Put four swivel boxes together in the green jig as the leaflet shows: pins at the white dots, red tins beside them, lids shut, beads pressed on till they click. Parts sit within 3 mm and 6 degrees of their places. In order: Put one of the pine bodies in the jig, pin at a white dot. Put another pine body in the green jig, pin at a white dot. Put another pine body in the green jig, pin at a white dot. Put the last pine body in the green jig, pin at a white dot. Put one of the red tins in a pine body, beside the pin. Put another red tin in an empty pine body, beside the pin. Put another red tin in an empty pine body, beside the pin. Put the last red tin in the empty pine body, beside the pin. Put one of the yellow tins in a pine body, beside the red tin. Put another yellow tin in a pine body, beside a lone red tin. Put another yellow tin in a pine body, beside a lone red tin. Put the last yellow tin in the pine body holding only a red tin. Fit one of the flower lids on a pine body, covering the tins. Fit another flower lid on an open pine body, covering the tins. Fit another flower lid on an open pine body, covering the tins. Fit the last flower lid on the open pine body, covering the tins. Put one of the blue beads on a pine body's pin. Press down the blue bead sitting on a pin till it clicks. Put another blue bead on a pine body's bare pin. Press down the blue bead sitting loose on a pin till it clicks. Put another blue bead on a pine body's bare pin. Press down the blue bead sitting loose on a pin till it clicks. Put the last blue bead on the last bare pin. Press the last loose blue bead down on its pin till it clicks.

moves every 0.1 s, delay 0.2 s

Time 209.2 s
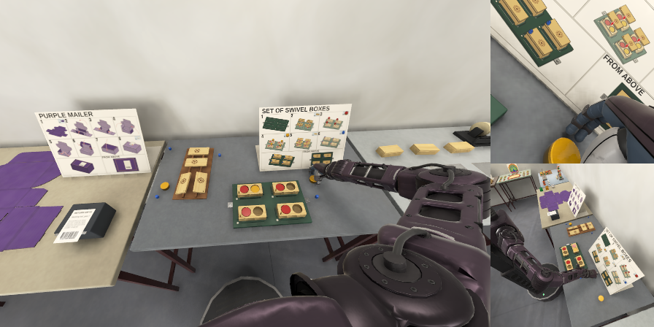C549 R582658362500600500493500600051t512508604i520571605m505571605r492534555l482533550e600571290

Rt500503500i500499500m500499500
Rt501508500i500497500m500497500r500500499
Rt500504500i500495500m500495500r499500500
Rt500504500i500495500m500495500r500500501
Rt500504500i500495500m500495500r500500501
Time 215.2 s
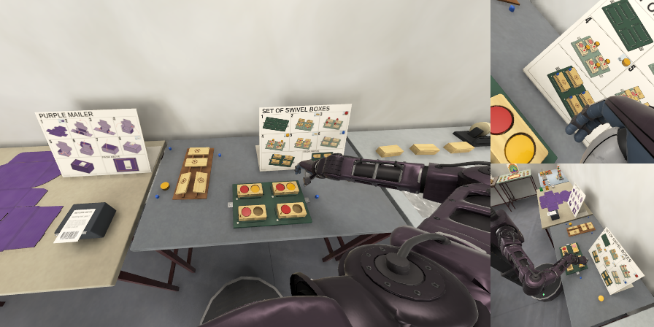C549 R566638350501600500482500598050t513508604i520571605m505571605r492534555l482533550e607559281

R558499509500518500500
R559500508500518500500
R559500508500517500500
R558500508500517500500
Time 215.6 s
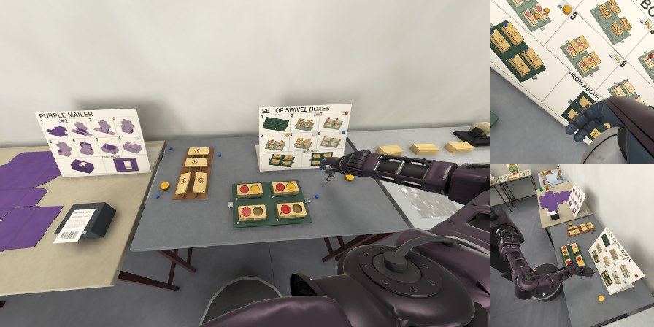C549 R591637354500600500508500600050t513508604i520571605m505571605r492534555l482533550e609556277

R553501508500516500500
R549503507500515499500
R540508506500512499500
R531513504501510499500
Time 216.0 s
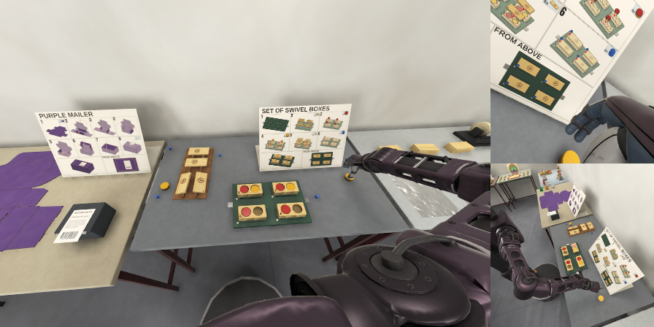C549 R615638357499600500531501595050t513508604i520571605m505571605r492534555l482533550e608558279

R519517503501506499500
R510518502500504499500
R503512500
hold
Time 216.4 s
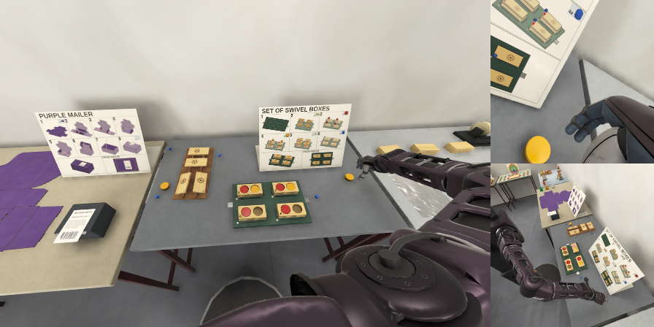C549 R627644359499600500543500590050t513508604i520571605m505571605r492534555l482533550e605563283

hold
hold
hold
hold
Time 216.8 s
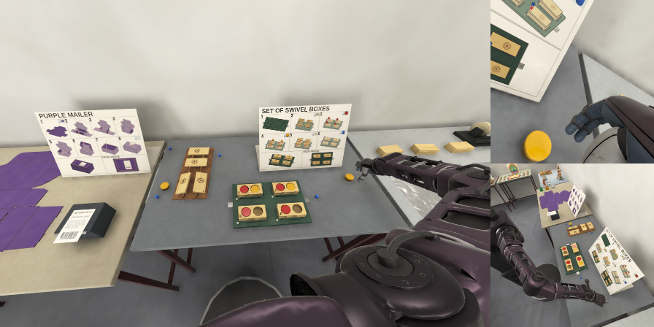C549 R628646359500600500544500590050t513508604i520571605m505571605r492534555l482533550e605564283

R498499500
R497499500
hold
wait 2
R496507508
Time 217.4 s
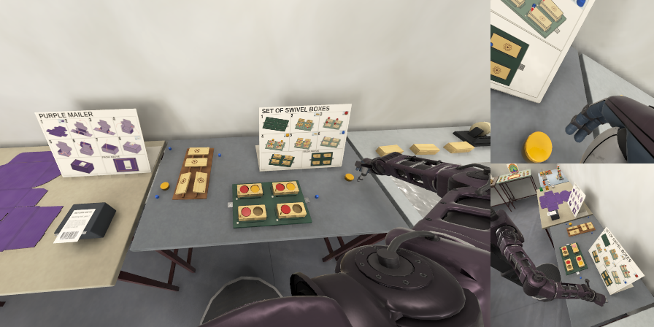C549 R628646359500600500544500590050t513508604i520571605m505571605r492534555l482533550e605564283

R493515516
R492521516
R495522509
R497519503
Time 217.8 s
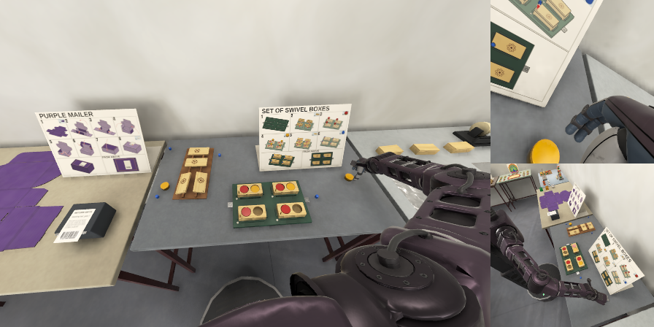C549 R626653364500600500544500590050t513508604i520571605m505571605r492534555l482533550e601571288

R498513500
R499507498
hold
hold
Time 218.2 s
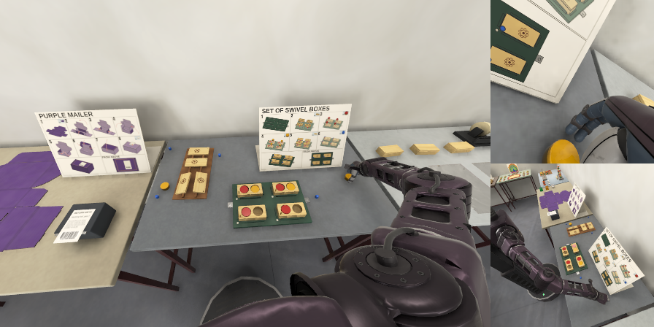C549 R626658365500600500544500590050t513508604i520571605m505571605r492534555l482533550e597576291

Rt500506500i500494500m500494500
Rt500502500i500499500m500499500
Rt500508500i500496500m500496500l500500499
Rt500504500i500495500m500495500l500499500
Rt500504500m500495500
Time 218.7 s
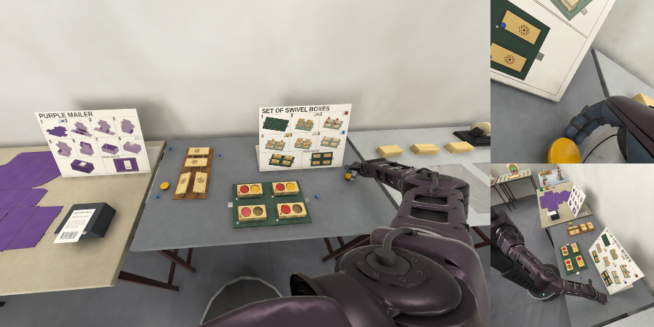C549 R626658365500600500544500590044t513512605i520568605m505568605r492534555l482533550e597576291

Rt500504500i500495500m500495500
Rt500504500i500496500m500495500
Rt500502500i500498500m500499500l500501500
Rt501509498i499495499m500496499r500500499l500501499
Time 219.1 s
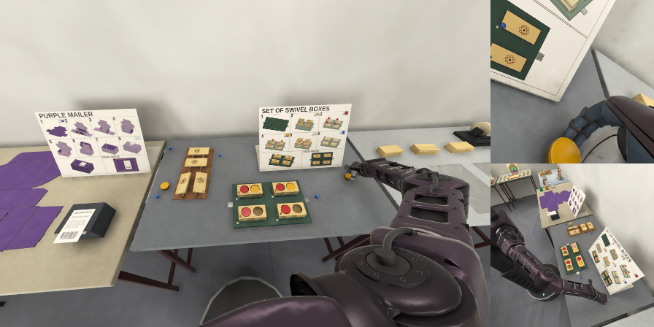C549 R626658365500600500544500590034t513516605i520562605m505562605r492534555l482532550e597576291

Rt501516496i499493498m500494497r500500497l501500498
Rt501517496i499492498m500492497l501500498
Rt501518496i499490498m500491498l501500498
Rr500500498l501500498
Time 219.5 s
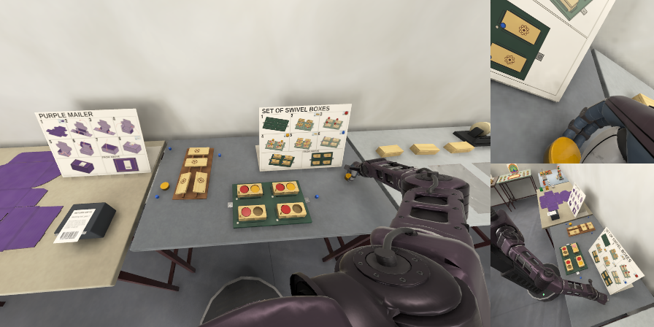C549 R626658365500600500544500590031t513518604i520561605m505561605r492534553l482533548e597576291

Rr500500498l500500498
Rr500500498l500500498
R498497499
R498488500m499491497r499500498l500500498
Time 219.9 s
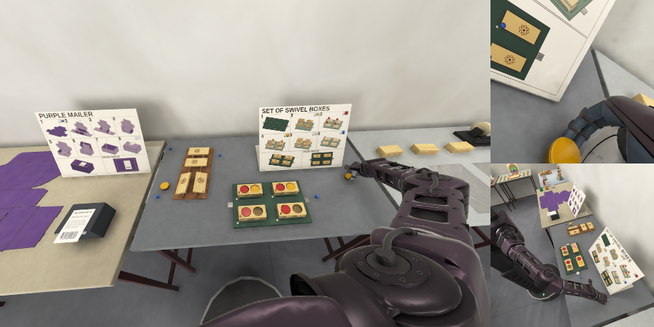C549 R626658365500600500544500590031t513518604i520561605m506561605r492534550l483533546e597576291

R497476499500499500500
R494466495500497500500
R488460492500494500500
R478464485500489500500r500501499l500501499
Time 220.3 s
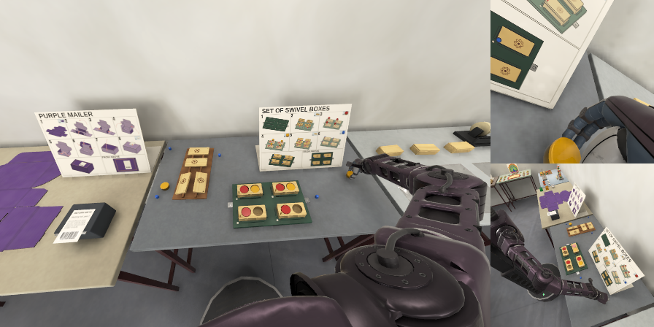C549 R625649365500600500542500591031t513518604i520561605m505561605r491533549l482533544e601569288

R467473479500483501500
R460484475500479501500
R458493473499477501500
R456498472499476501500
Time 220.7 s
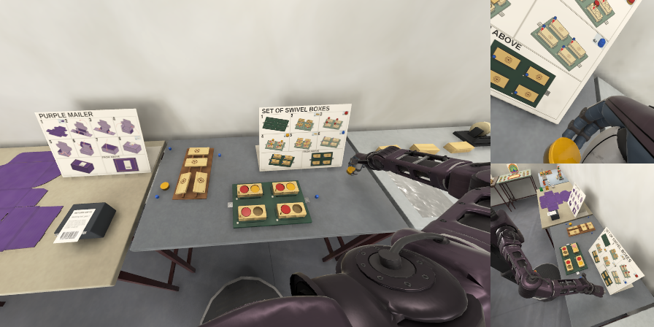C549 R613637358500600501521499598031t513518604i520561605m505561605r492534548l482534543e608557278

R457500472500477501500r500501499l500501499
R456500471500477500500
R455501471499476500500
R456501472499476501500
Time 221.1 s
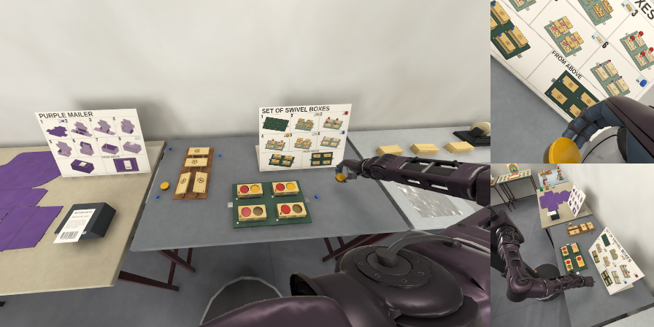C549 R596637346501600501487499599031t513518604i520561605m505561605r492535547l482535543e610551272

R456501472499476501500
R456501473500477501500
R456501473500478500500e501501498
R460502474500479500500
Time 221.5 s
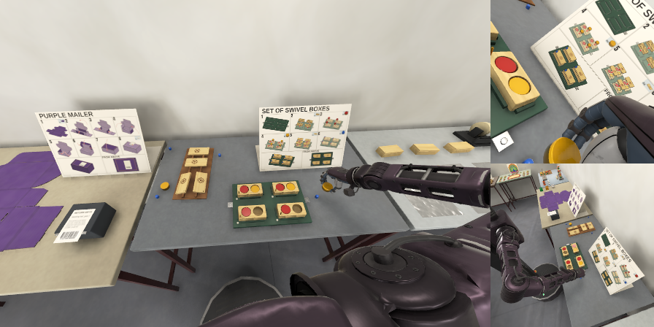C549 R578637335500600500454500589031t513518604i520561605m505561605r492535547l481535542e611548271

R464503477500481501500
R469505480499484501500
R474506485499487500500
R480510488499490500500
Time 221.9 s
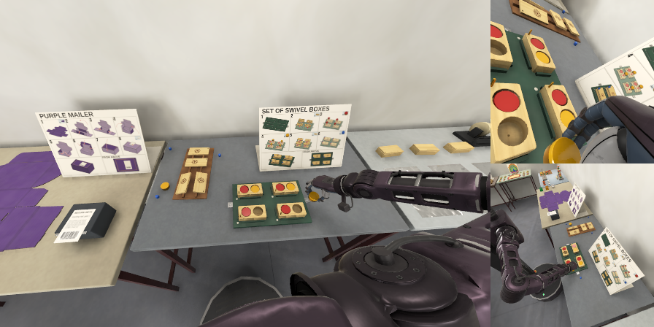C549 R564638326500600501432500573031t513518604i520561605m505561605r492535547l481535542e611549272

R486511492500493500500
R492507495
hold
hold
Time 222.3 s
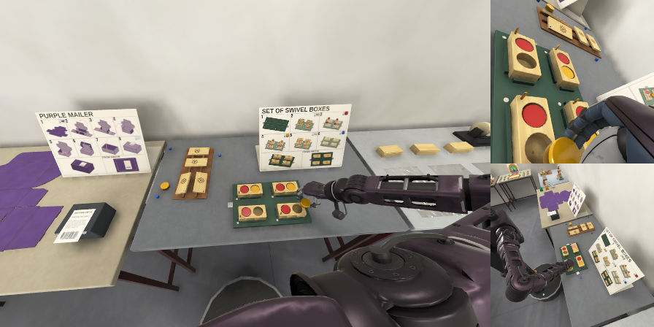C549 R558642323500600500424500565031t513518604i520561605m505561605r492535547l481535542e610552274

R499500499
R498501499t500518495r500501500
R492504499
R486507499
R486511499
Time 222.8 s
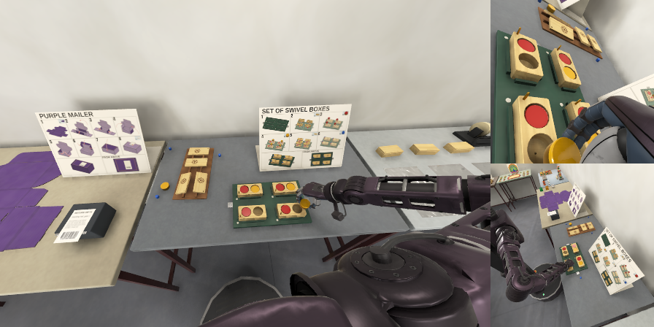C549 R558642322500600500425500566031t512518604i520561605m505561605r492536547l481535542e610553274

R490513499500500499500
R495513499
R498512500
R499510500
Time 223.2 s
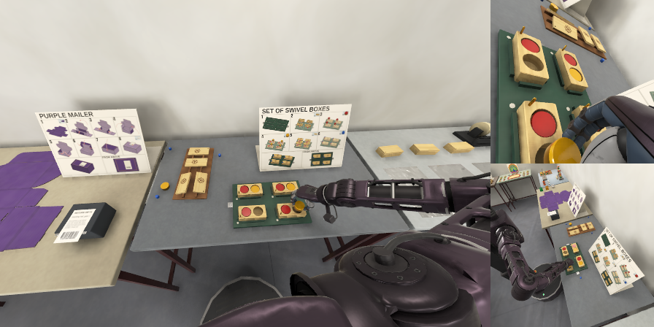C549 R553648322501600500424500565031t512518604i520561605m505561605r492536547l482535542e609558277

R499507499t501513497i499493499m501494498
R499504499t500505500i500498500m500498500
Rt500499500i500501500m500501500
Rt500497500i500504500m499503500
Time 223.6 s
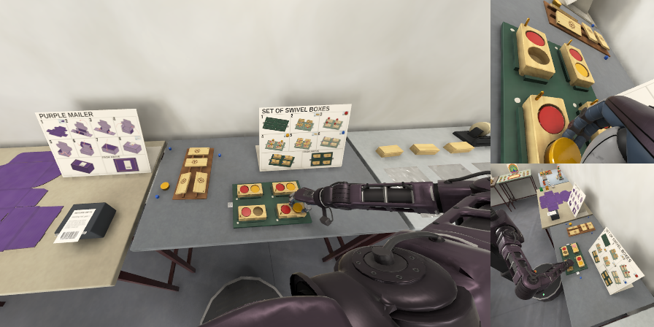C549 R553651322500600500424500566031t512517604i520561605m505561605r492536547l482535542e608560278

Rt501496500i500506500m500505500
Rt501493500i500509500m500508500r500499504l500499503
Rt502492500i500509500m501508500r500499503
Rt502491500i500508500m501507500r500498506l501499505
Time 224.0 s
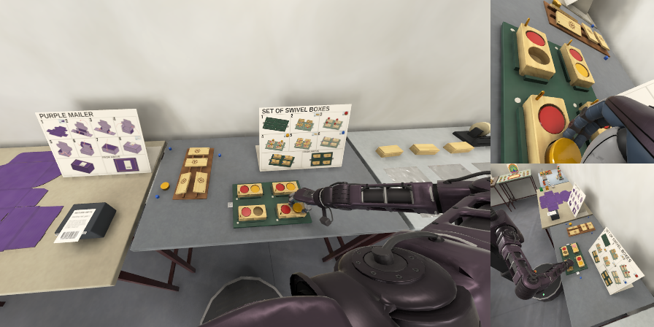C549 R553651322500600500424500565036t511516604i520563605m505564605r492536547l482535543e608560279

Rt503491500i500505500r500500503l501499502
Rt503491500r500500503
Rt503490501i500501501m500502501r500500502l500500501
Rm500501501r500499503
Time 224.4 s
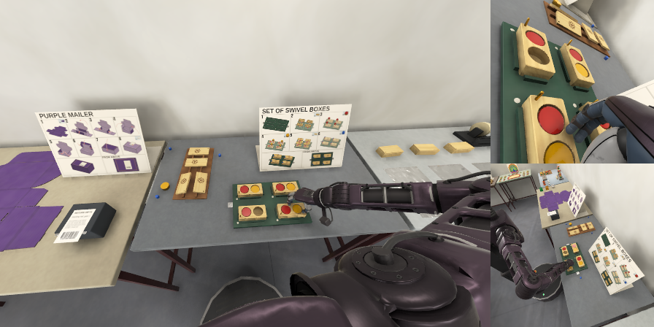C549 R553651323500600501424500565045t511513604i520572605m506571605r492534553l482533547e608560278

Rt500499500i500497500m500499501l500500503
Rt499510500m500497500r500500501l500500502
Rt500518498i500493499m500494499r500500498l500500499
Rt500521497i499492499m500491498l501500498
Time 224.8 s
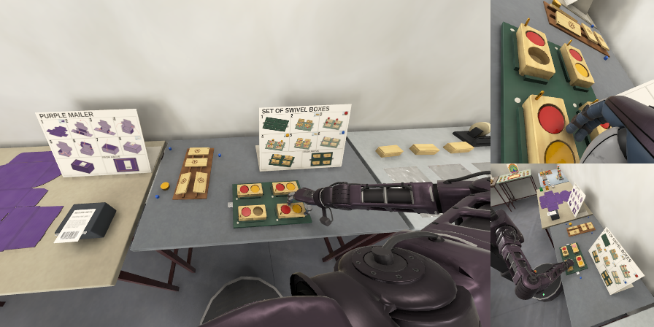C549 R553651323500600501424500565054t514505605i520571606m505572605r492534555l482533549e608560279

R500499499t500516497i499492499m500490498r500500497
R500489500t500505500i500495500m500496500l501501498
R497478500t499483502i501507501m500507502r500500502l500500501
R484471499500499500500t499481502m500509502r500500502l500499503
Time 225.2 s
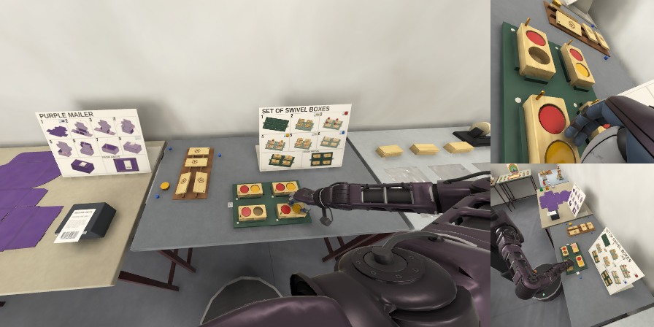C549 R553650322501600500425500566023t514527602i519563604m505562603r492534553l483533547e608559278

R470471500500498500500l500499503
R453480501499497500500t500494500m500503500r500500501
R440490502499496500500
R435496502500496500500
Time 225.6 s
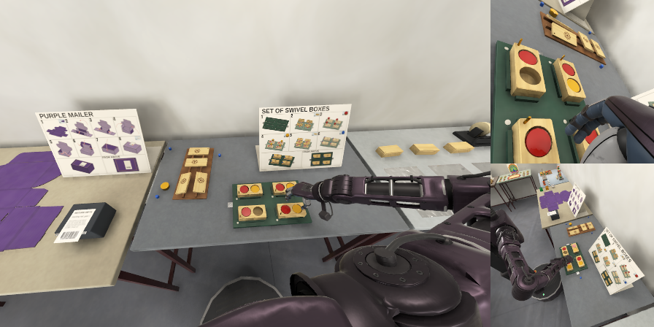C549 R545639323501600500423501564049t512509604i520571605m505570605r492534555l482533550e608559280

R435498502501496500500
R439499502501496500500e467533535
R443499502500496501500
R452500501500497500500
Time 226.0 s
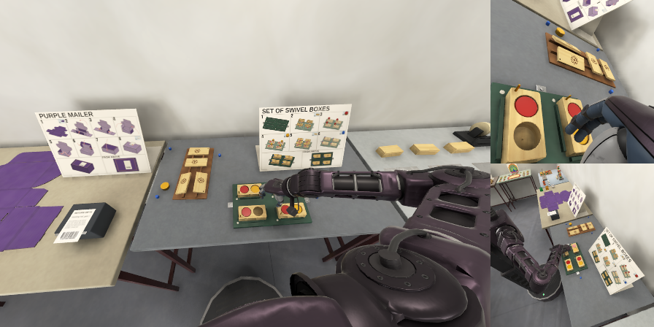C549 R515637324501600500419501559051t513508604i520571605m505571605r492534555l482533550e596574294

R461500500500497500500
R469500500
R477499500501499501500
R487499500501499500500
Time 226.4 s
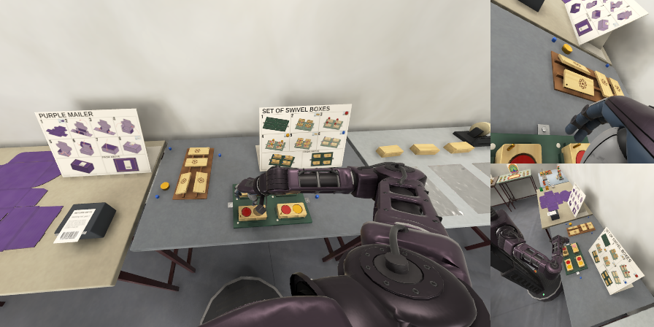C549 R499637324501600499417501556051t513508604i520571605m505571605r492534555l482533550e583583303

hold
hold
hold
hold
